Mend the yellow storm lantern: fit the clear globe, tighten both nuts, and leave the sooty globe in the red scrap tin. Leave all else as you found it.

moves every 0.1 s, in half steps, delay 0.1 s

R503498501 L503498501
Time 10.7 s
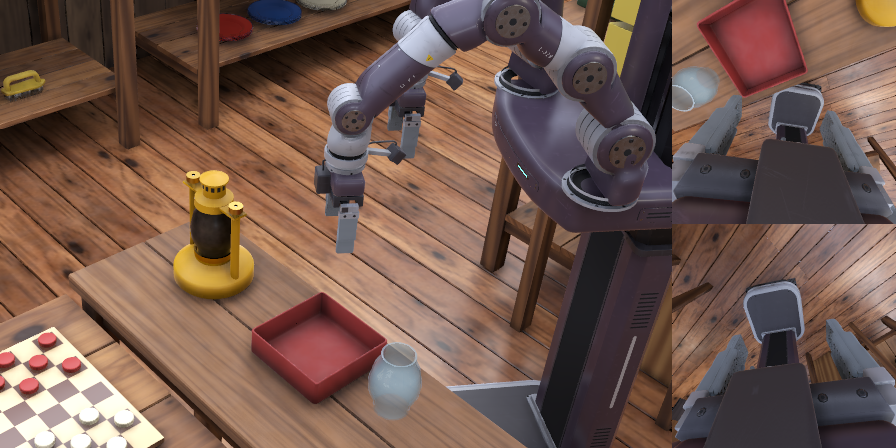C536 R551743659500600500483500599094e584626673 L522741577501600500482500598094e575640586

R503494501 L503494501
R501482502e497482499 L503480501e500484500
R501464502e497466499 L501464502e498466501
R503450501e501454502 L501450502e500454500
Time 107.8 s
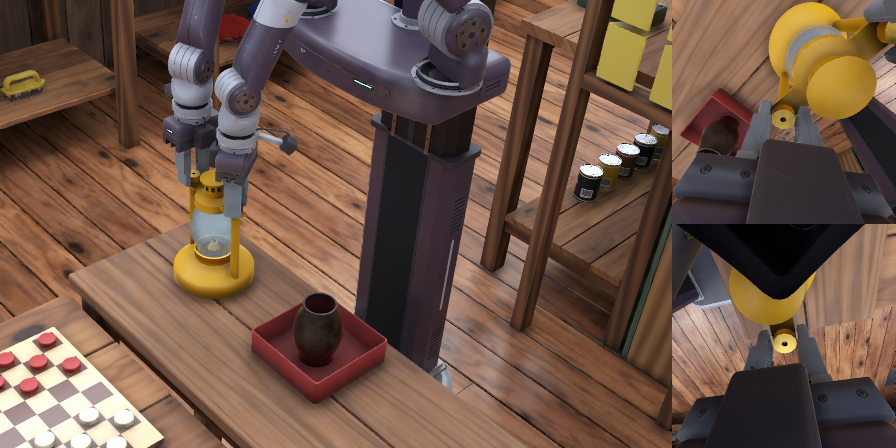C536 R454750625500600500434500425030e471631655 L477749601500600500508500600030e511633619

R503500501498378501500 L501498502500378500500
R503498501498380501500 L501498502501380502500
R501498502500392500500 L501498502501390502500
R501498502500430500500 L501500502500430500500
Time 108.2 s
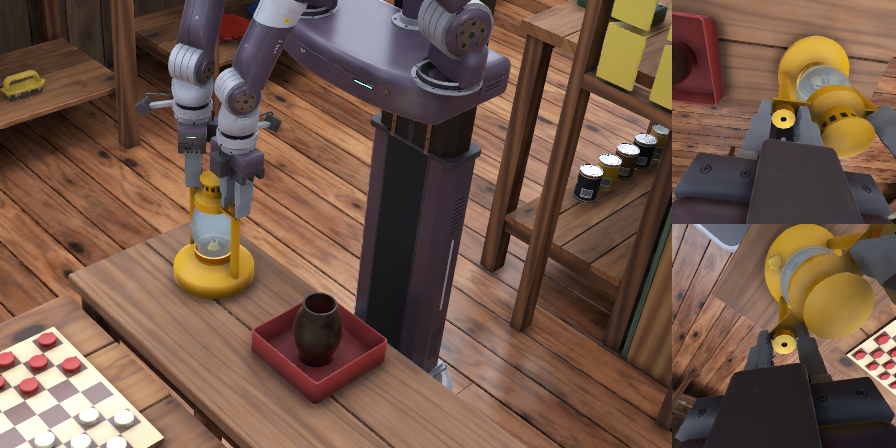C536 R454750625500600500517500401030e471631655 L477749601500600500428500569030e511633619

R501500502500472500469 L501500502500474500470
L501498502500496500500
hold
hold
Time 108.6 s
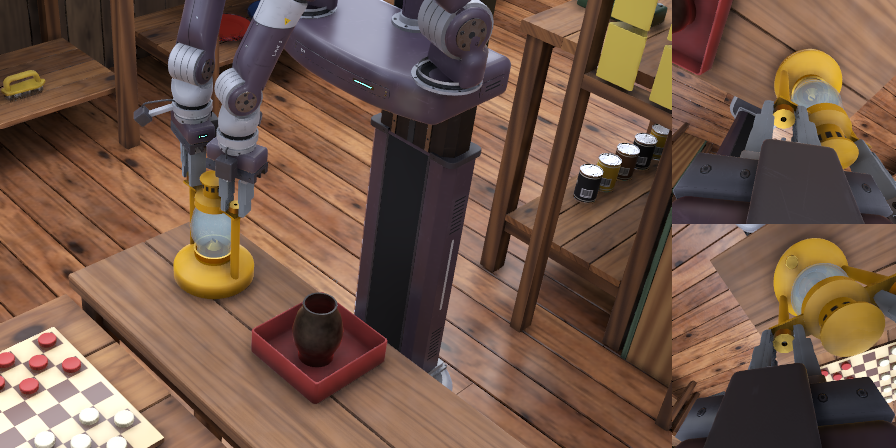C536 R454749625500600500547500412023e471631655 L477749601500600500410500544025e511633618

R502498503500510500500 L501498502500510500500
R502498503500550500500 L501498502500550500500
R502498503500596500500 L501498502498594501500
R501498502500618500500 L501498502498618501500
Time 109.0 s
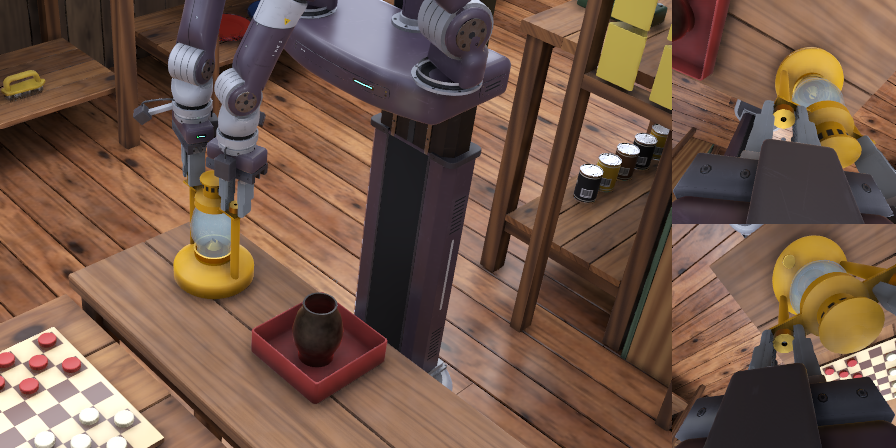C536 R454750625500600500533500406023e471631655 L477749601500600500417500556025e511633619

R501500502500622500500 L501498502500624500500
R501500502500624500500 L501498502499624498500
R501500502500624500500 L501498502498624501500
R501500502500624500500 L501498502498624501500
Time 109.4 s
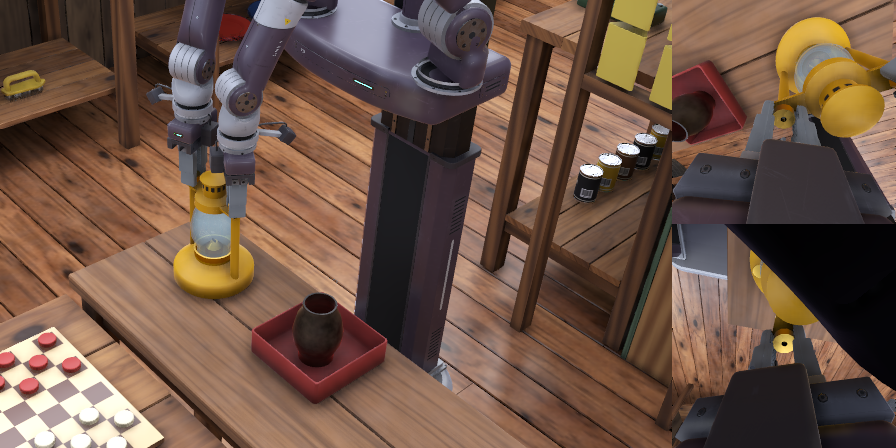C536 R454750625500600500449500414023e471631655 L477749601500600500490500600025e511633618

R501500502500622500500 L501498502497622499500
R501500502502622499500 L501498502497622499500
R501500502500624500500 L502498503498622501500
R501500502500624500500 L502498503500624500500
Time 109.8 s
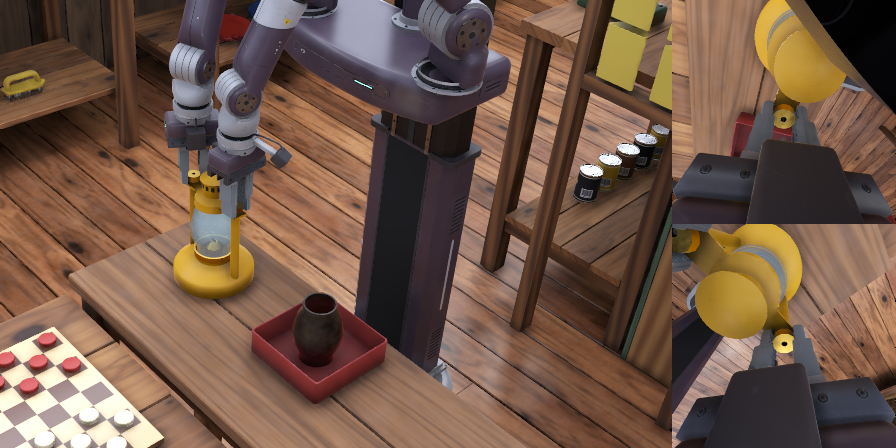C536 R454750625500600500401500486023e471631655 L477749601500600500572500570025e511633618

R501500502499622498500 L502498503498622501500
R501500502499624498500 L501498502498624501500
R501500502500624500500 L501498502498624501500
R501500502500618500500 L501498502500620500500
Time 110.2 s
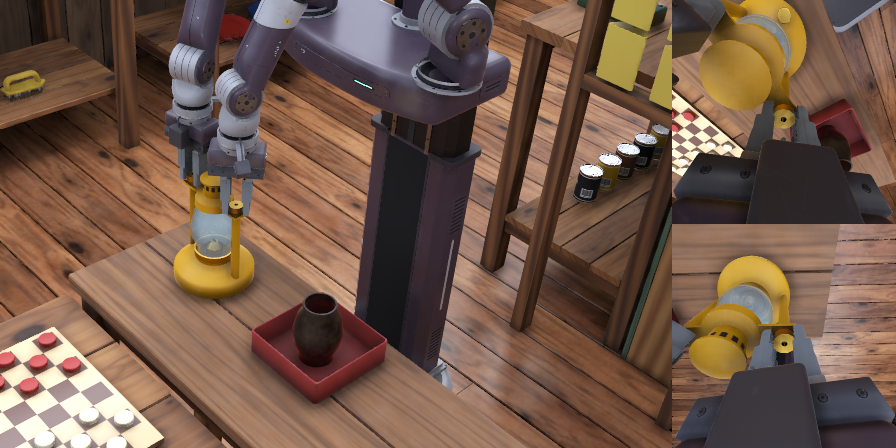C536 R454750625500600500428500569023e471631655 L477749601500600500599500487025e511633618

R501500502500608500500 L501498502500608500500
R501500502500570500500 L501498502500568500500
R501500502500526500510 L501498502500526500510
R501500502500504500507 L501498502500506500506
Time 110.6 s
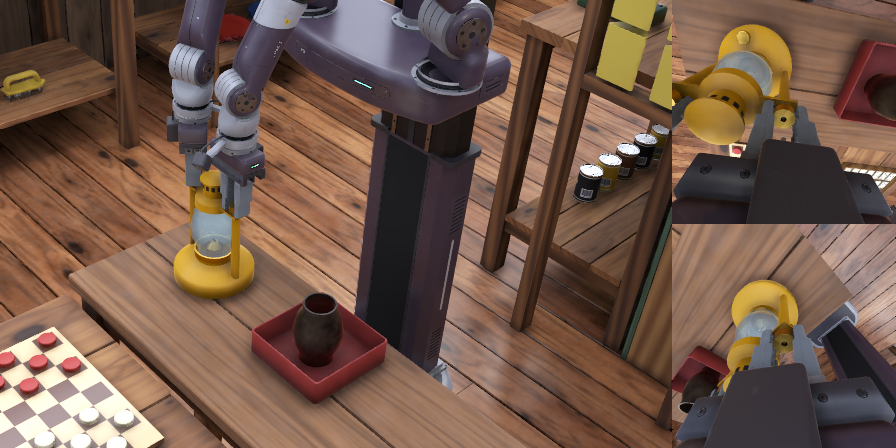C536 R454750625500600500492500600023e471632655 L477749601500600500566500425025e511633618

hold
hold
R501496502500492500500 L501498502498490501500
R501496502500450500500 L503498501498448501500
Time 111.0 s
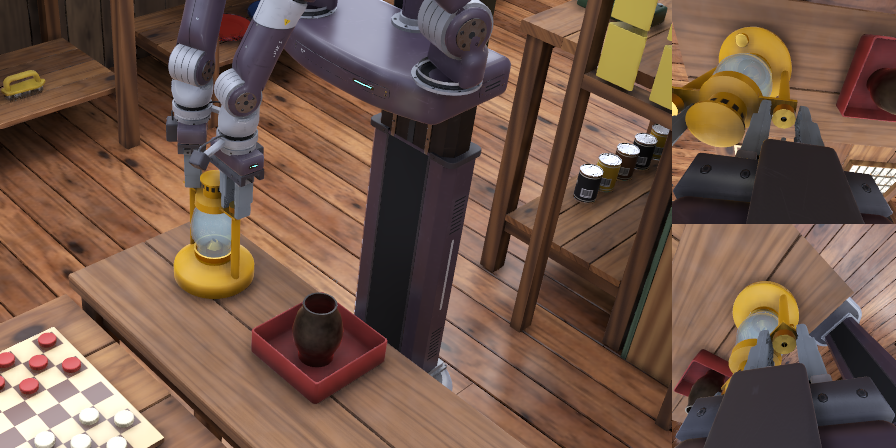C536 R454750625500600500494500600030e471632655 L477749601500600501564500423031e511633618

R501496502500404500500 L503498501500404500500
R503498501500382500500 L501498502502382499500
R503498501500378500500 L501498502500378500500
R501498502500378500500 L501498502500378500500
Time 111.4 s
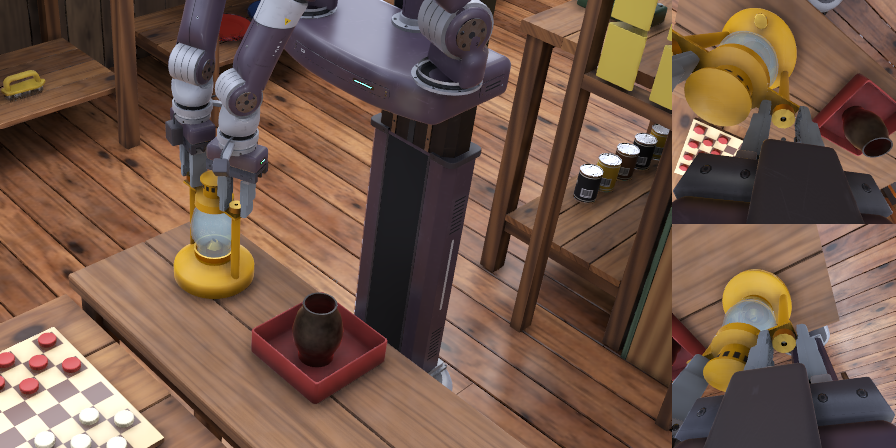C536 R454750625500600501441500581030e471632655 L477749601500600500595500470031e511633618

R501498502498376501500 L501498502500376500500
R501498502498376501500 L501498502500376500500
R501498502500376500500 L501498502500376500500
R501498502500376500500 L501498502501376502500
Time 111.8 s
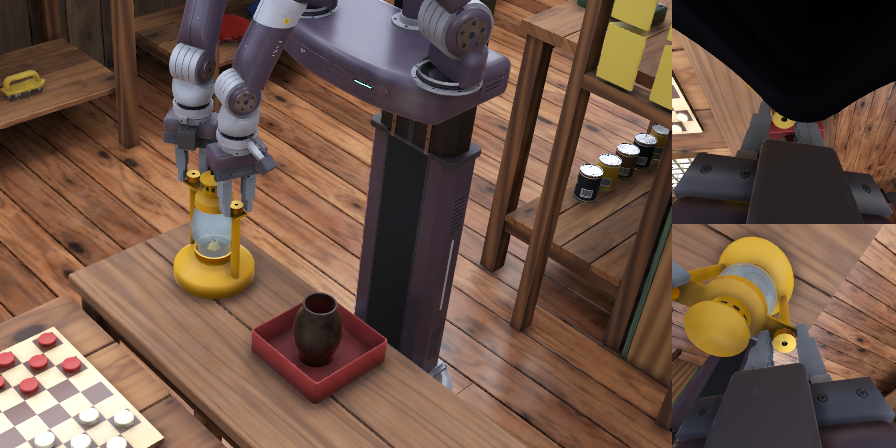C536 R455750625500600500400500505030e471631656 L477749601500600500583500556031e511633618

R501500502500376500500 L501498502501378502500
R501500502500376500500 L503498501500378500500
R501498502500378500500 L503498501500376500500
R501498502498378501500 L501498502500376500500
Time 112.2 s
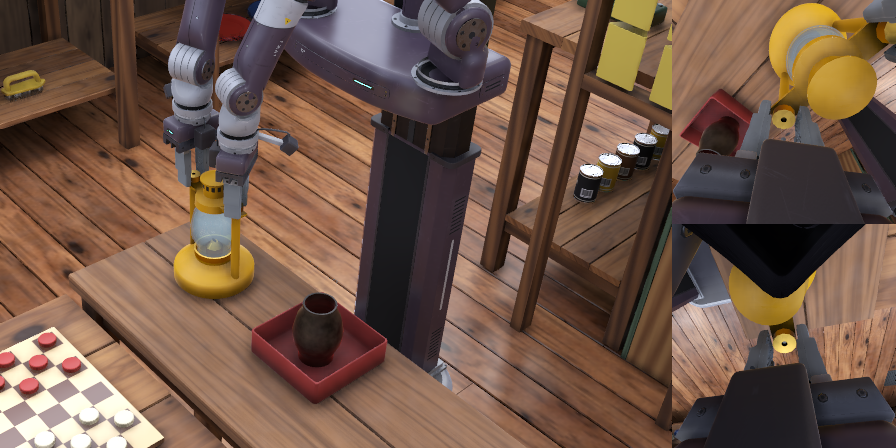C536 R454750625500600500435500424030e471632656 L477749601500600500508500600031e511633618

R501498502498378501500 L501498502500378500500
R503498501500380500500 L501498502500380500500
R503498501500390500500 L501500502501390502500
R501498502498430501500 L501500502501432502500
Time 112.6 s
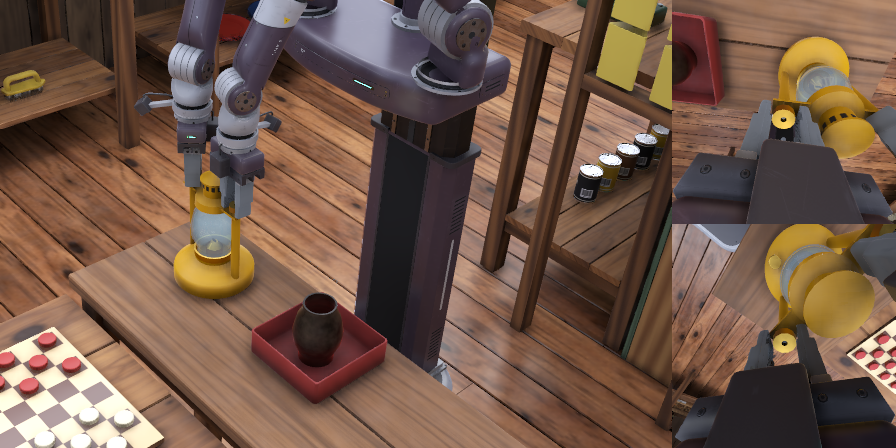C536 R454750625500600500517500401030e471632656 L477749601500600499428501569031e511633619

L503498501500474500500
R502500503500496500500
hold
hold
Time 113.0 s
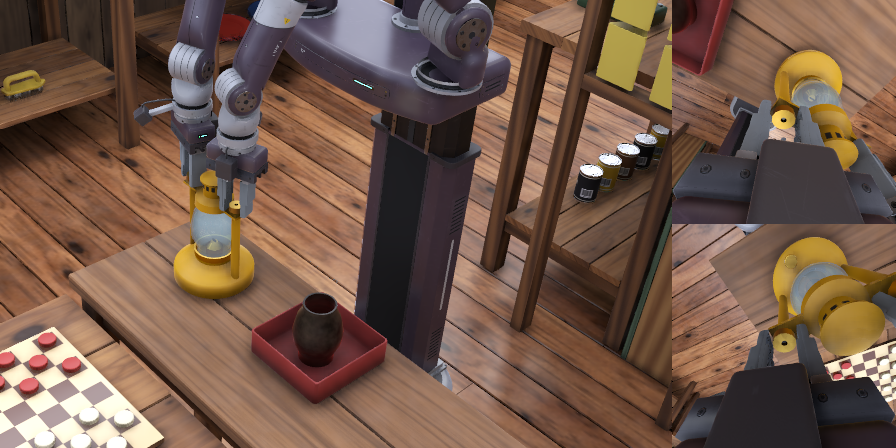C536 R454750625500600500547500412030e471632656 L477749601500600500410500544031e511633619

R501498502500502500470 L501498502500500500469
hold
R501498502500500500500
hold
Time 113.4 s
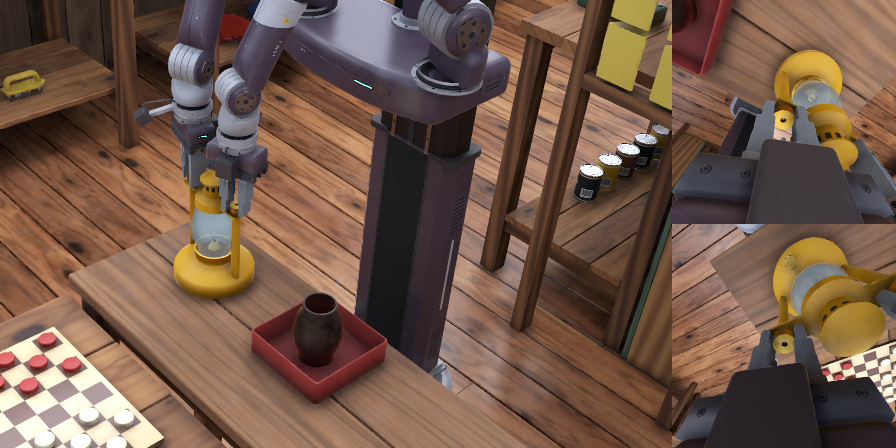C536 R454750625500600500546500411024e471632656 L477749601500600500410500544023e511633619

R501498502500508500500 L502498503500508500500
R501498502500550500500 L502498503500550500500
R501498502500594500500 L502498503500596500500
R501498502500618500500 L501498502500618500500
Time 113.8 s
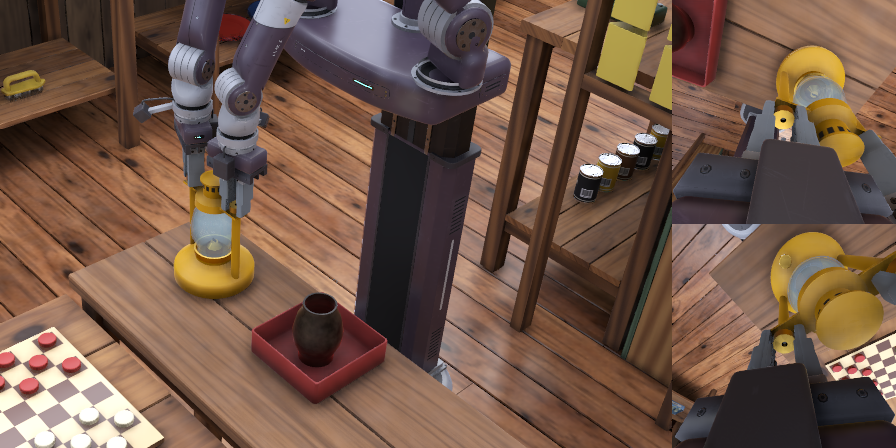C536 R454750625500600500524500403024e471632656 L477749601500600500423500564023e511633619

R501498502500624500500 L501498502500624500500
R501498502500622500500 L503498501500622500500
R501498502502622499500 L503498501500622500500
R501498502502624499500 L503498501499624498500
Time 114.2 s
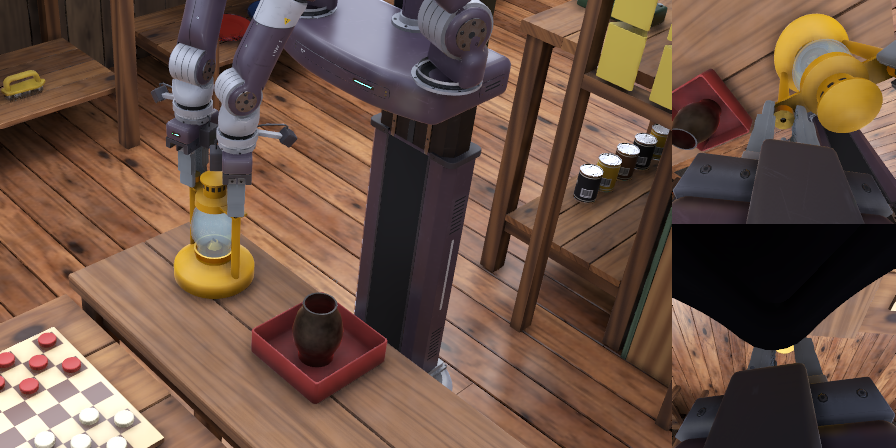C536 R454750625500600500440500420024e471632656 L477749601500600500501500600023e511633619

R501498502502624499500 L503500501499624498500
R501498502502622499500 L502500499498622501500
R501498502500624500500 L502500499498624501500
R501498502500624500500 L502500499498624501500
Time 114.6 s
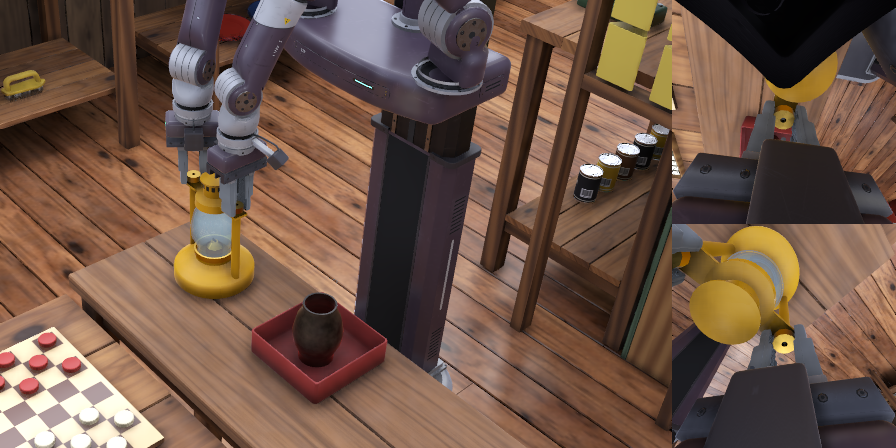C536 R454750625500600500400500497024e471632656 L477749602500600500579500562023e511633618

R501498502500626500500 L502500499497624499500
R501498502499624498500 L502500499497622499500
R501498502499622498500 L501500497498624501500
R501498502499618498500 L502500499498620501500
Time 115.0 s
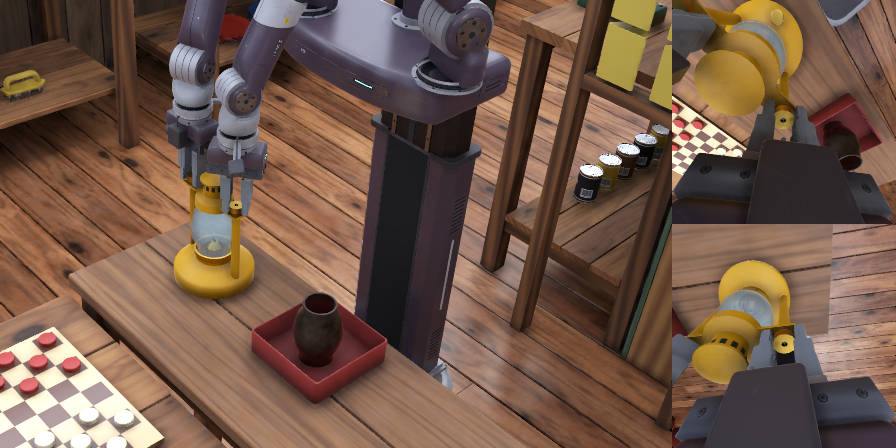C536 R454750625500600500436500577024e471632656 L477749602500600500597500477023e511633619

R501498502499610498500 L500500500498610501500
R501498502499570498500 L500500500500570500500
R501498502500528500510 L500500500500526500510
R501498502500504500506 L500500500500504500507
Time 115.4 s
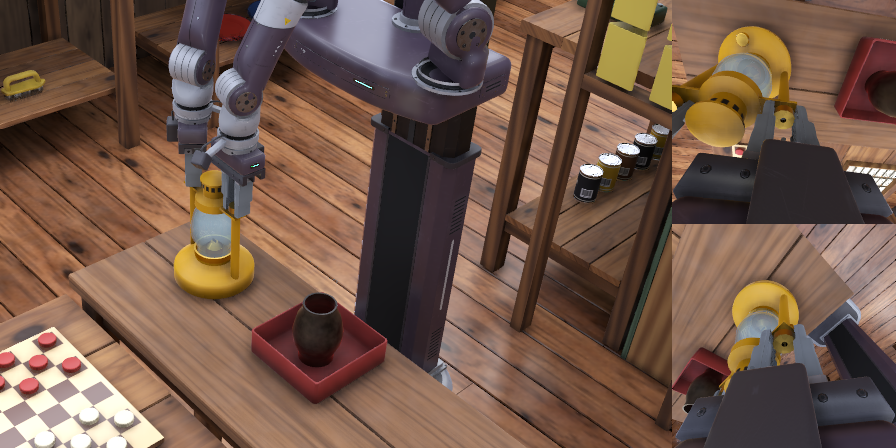C536 R455750625500600500494500600024e471632656 L477749601500600500564500423023e511633618

hold
hold
hold
hold
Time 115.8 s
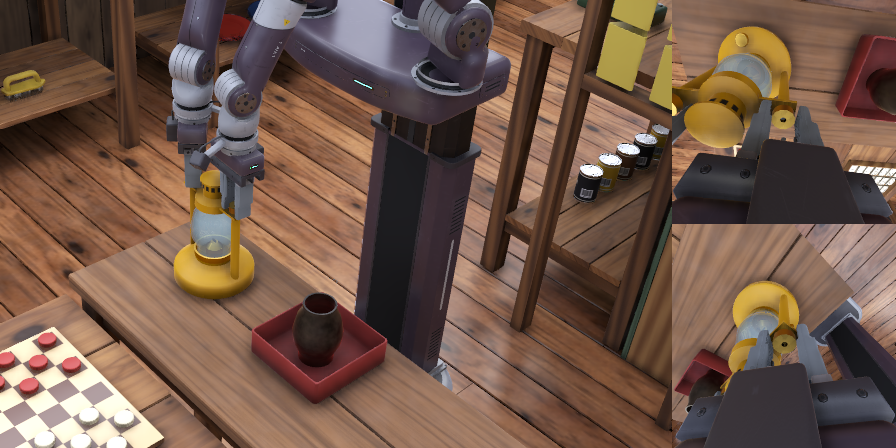C536 R454750625500600500494500600030e471632656 L477750601500600500564500423030e511633618

R501498502500492500500 L501498502498492501500
R501498502500450500500 L501496502498450501500
R501496502500406500500 L501496502500404500500
R501496502500382500500 L501498502500382500500
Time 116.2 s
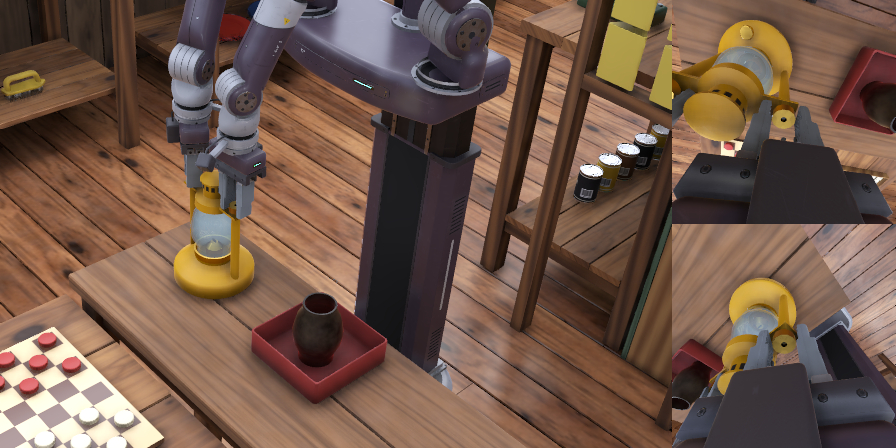C536 R454750625500600500471500596030e471632656 L477749601500600500580500440030e511633619

R503498501500376500500 L501498502500376500500
R502498499498376501500 L501498502501376502500
R500498500498376501500 L501498502501376502500
R501498502500376500500 L504500502500376500500
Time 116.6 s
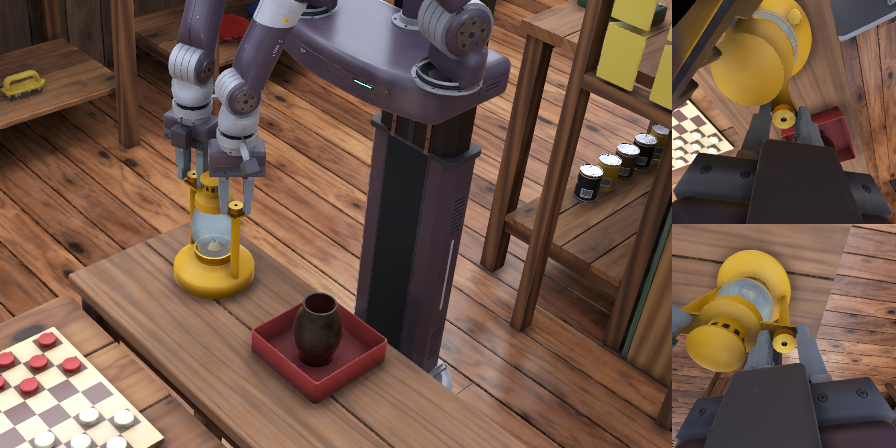C536 R454749625500600500407500537030e472632656 L477749601500600500597500525030e511633619

R501498502500376500500 L501498502500376500500
R501498502500376500500 L501498502500376500500
R501498502498376501500 L501498502500376500500
R501498502498376501500 L501498502501376502500
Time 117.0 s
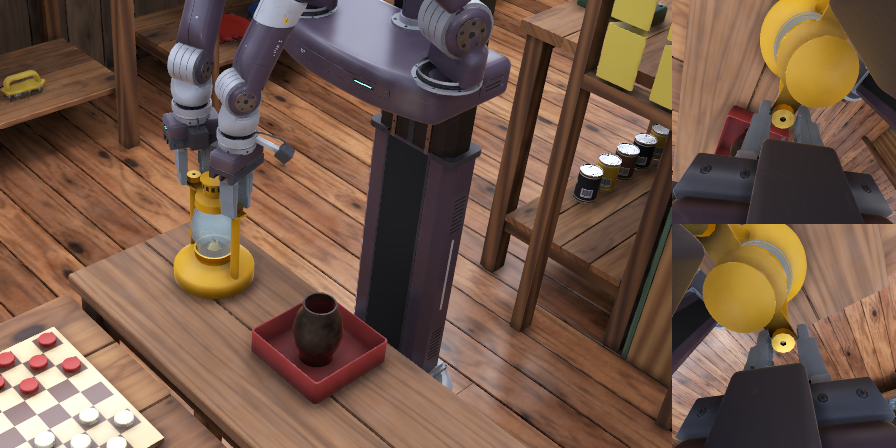C536 R454749625501600500413501450030e471632656 L477749601500600500540500592030e511633619

R501498502498378501500 L501498502501378502500
R501498502501376502500 L503498501500378500500
R501498502501378502500 L503500501500378500500
R503500501500380500500 L501498502501380502500
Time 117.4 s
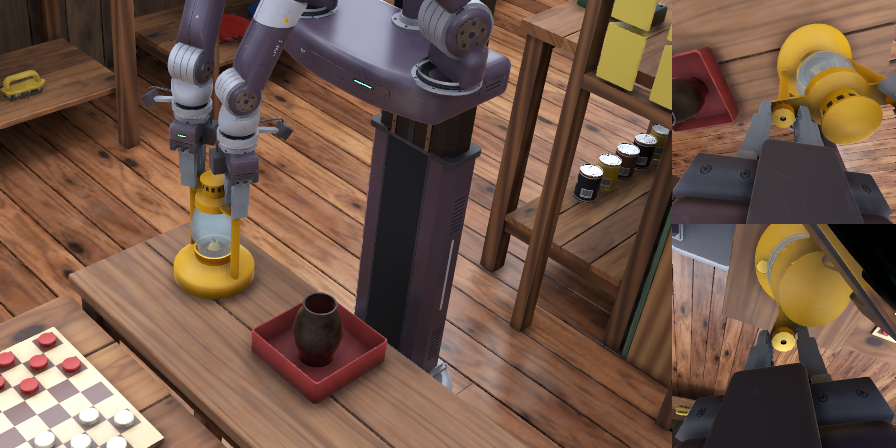C536 R454749625500600500485500401030e471632656 L477749601500600500454501589030e511633619

R503500501497390499500 L501498502501390502500
R501498502498432501500 L501498502500432500500
R501496502500474500469 L501498502500474500470
R501498502500496500500 L501498502
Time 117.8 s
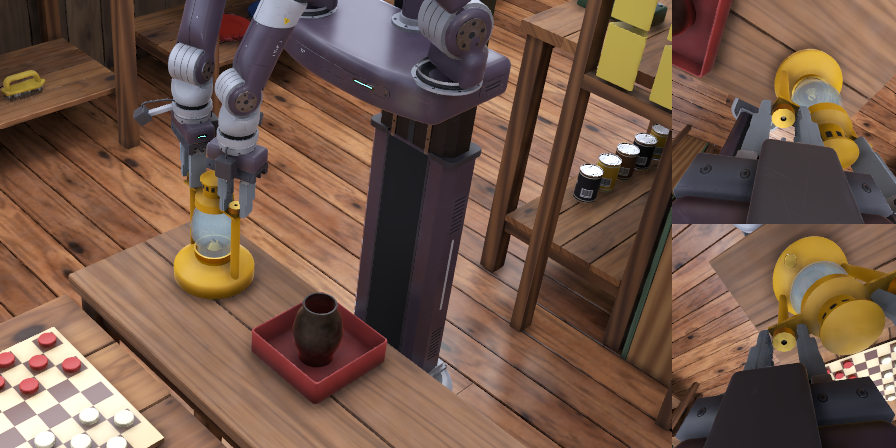C536 R454749625500600500546500411028e472632656 L477749601500600500410500544030e511633619

hold
hold
R501498502500510500500 L501498502500508500500
R501498502500550500500 L501498502500550500500
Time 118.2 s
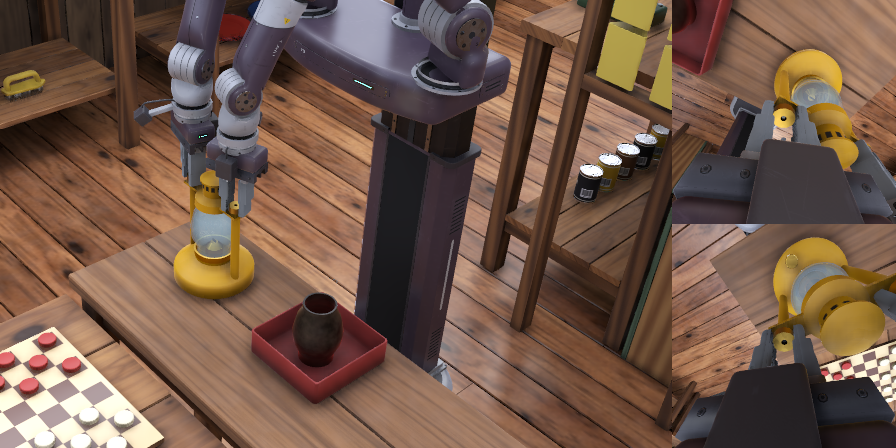C536 R454749625500600500546500411023e472632656 L477749601500600500410500544025e511633619

R501498502500594500500 L501498502500596500500
R501498502500618500500 L501498502500618500500
R502498499500622500500 L501498502500622500500
R502498499500624500500 L501498502500624500500
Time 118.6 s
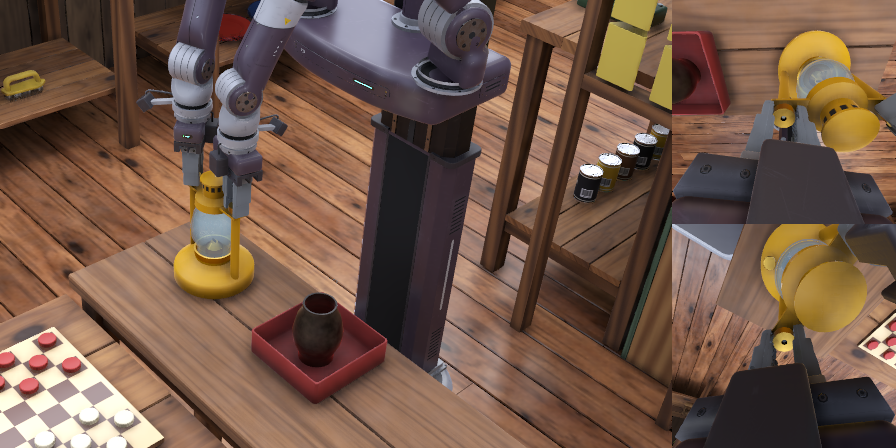C536 R454749625500600500480500402023e471632656 L477749601500600500458500591025e511633618

R502500499500624500500 L501498502500622500500
R502500499500624500500 L501500502499624498500
R502500499500624500500 L499500503497624499500
R502500499500624500500 L499500503498624501500
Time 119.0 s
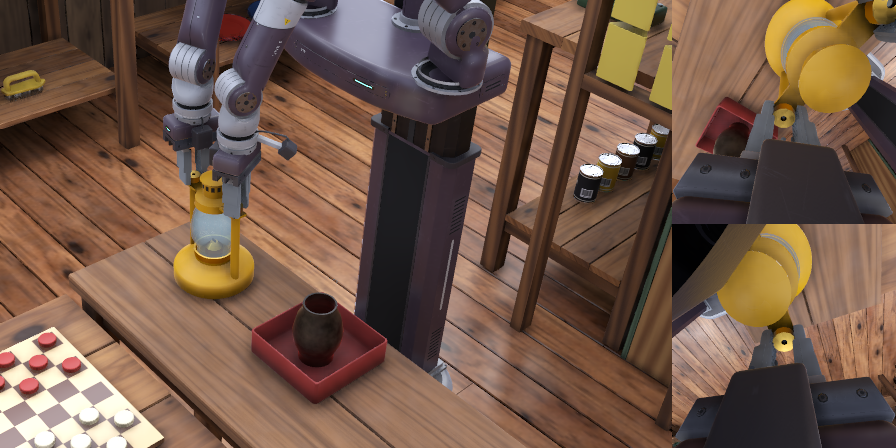C536 R454749625500600500411500455023e472632656 L477749601501600500545500589025e511633618

R501500497499622498500 L501500504500622500500
R501500497499622498500 L501500504500622500500
R501500497499624498500 L502500503500624500500
R502500499499624498500 L501500502500624500500
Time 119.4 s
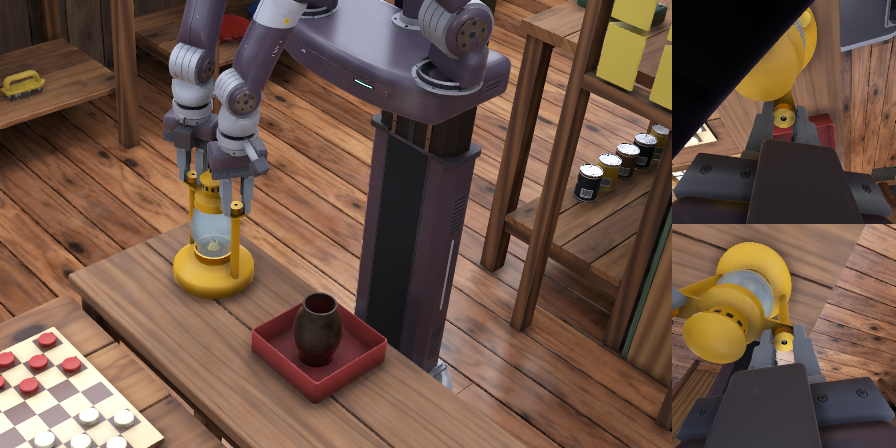C536 R454750625500600500409500541023e472632656 L477749601500600500598500521025e511633618

R502500499499622498500 L501500502500622500500
R502500499499620498500 L502500503500620500500
R500500500499610498500 L504500502500610500500
R500500500499570498500 L504500502500570500500
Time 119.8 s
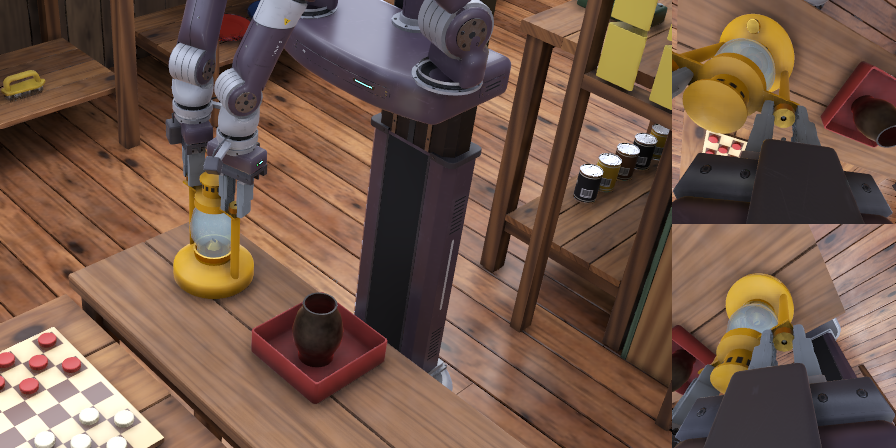C536 R454750625500600500474500596023e472632656 L477749601500600500578500438025e511633618

R500500500500526500510 L504500502500526500510
R500500500500504500507 L504500502500504500506
hold
hold
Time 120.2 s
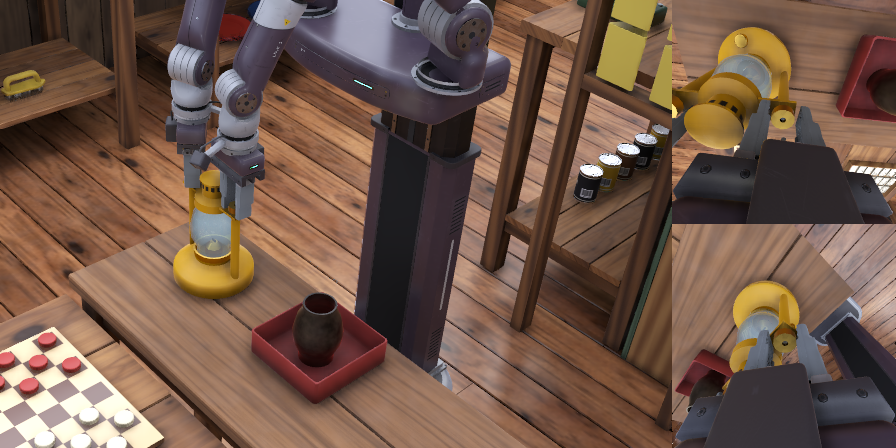C536 R454750625501600500494500600030e472632656 L477750601500600500564500423031e511633618

R502496503498492501500 L501496502498492501500
R502496503498450501500 L501496502500450500500
R501498502500404500500 L501498502500404500500
R501498502500382500500 L501498502500382500500
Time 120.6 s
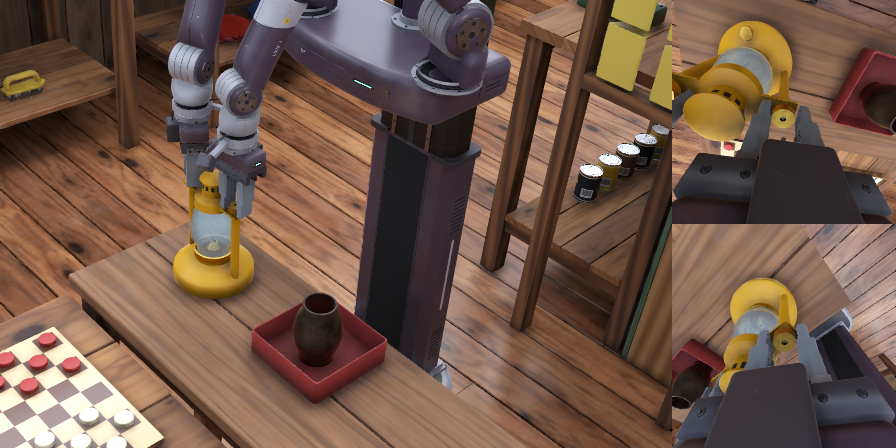C536 R454749625500600500470500595030e472632656 L477749601500600500581500441031e511633618

R501498502500378500500 L501498502500378500500
R501498502500378500500 L501498502500378500500
R503500501500376500500 L501498502500376500500
R503500501498376501500 L503498501500378500500
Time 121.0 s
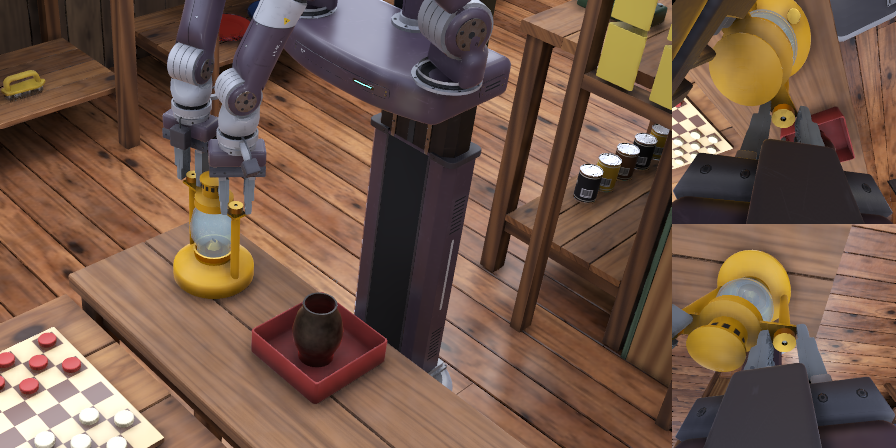C536 R454749625501600500407500538030e471632656 L477749601500600500597500525031e511633619

R501498502498376501500 L503498501500376500500
R501498502498376501500 L501498502500376500500
R501498502501376502500 L501498502501376502500
R501498502501376502500e497498492 L501500502501376502500e502500499
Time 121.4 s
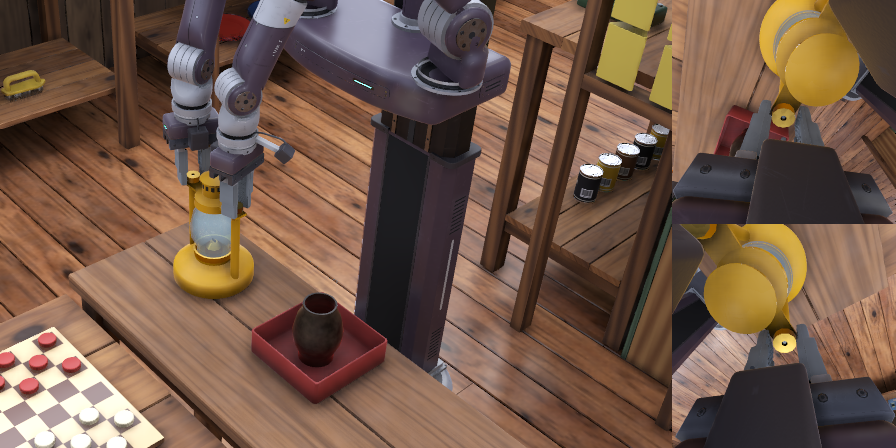C536 R454750625500600500413500450030e472632657 L477749601500600500540500592031e511633619

R501498502500378500500 L501500502500378500500
R501498502498376501500 L501498502500376500500
R501500502498378501500 L501498502500376500500
R503498501500382500500 L501498502500380500500
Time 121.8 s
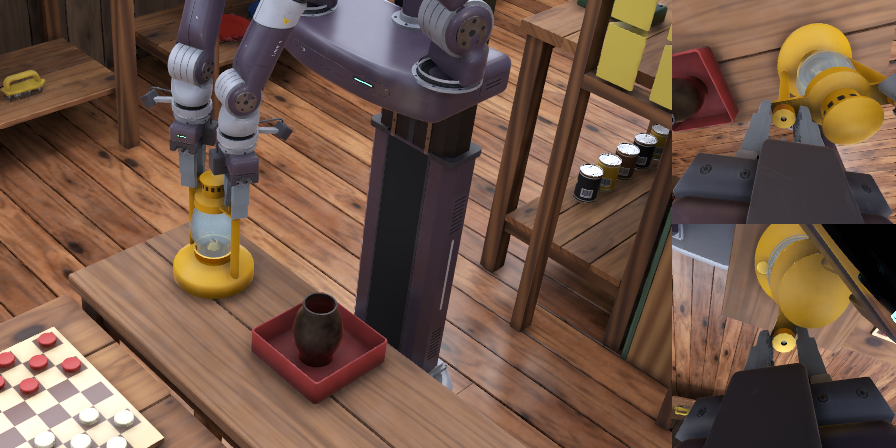C536 R454750625500600500485500401030e471632656 L477749601500600500454500589031e511633619

R503498501500390500500 L501498502500392500500
R501498502500430500500 L503498501501432502500
L503498501501474502500
hold
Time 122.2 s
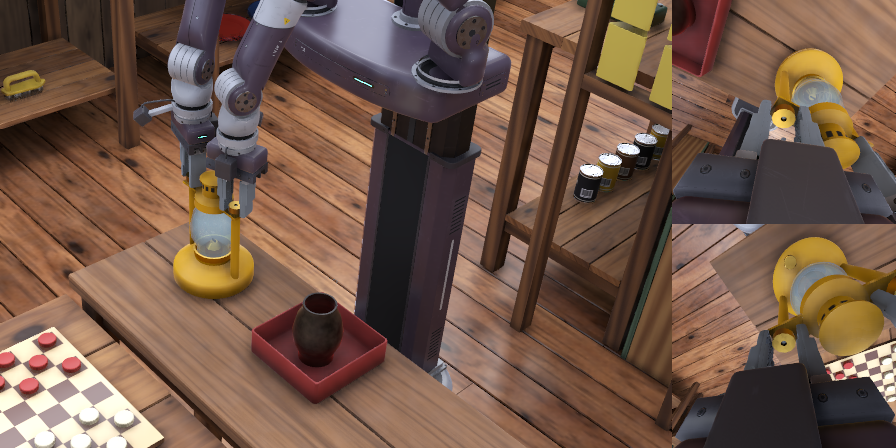C536 R454750625500600500546500411030e471632656 L477749601500600500410500544031e511633619

R501498502498500501500
hold
hold
R503498501500500500470 L501498502498500501469
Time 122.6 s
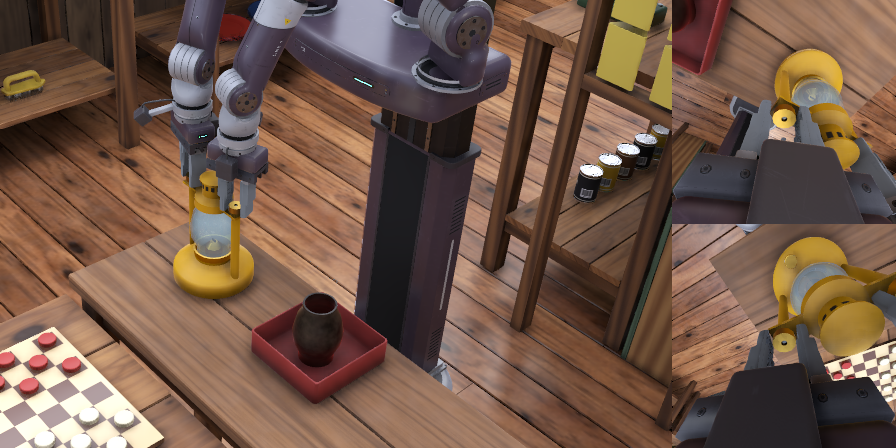C536 R454750625500600500547500412030e471632656 L477749601500600500410500544031e511633618

hold
hold
hold
R501498502500510500500 L501498502500508500500
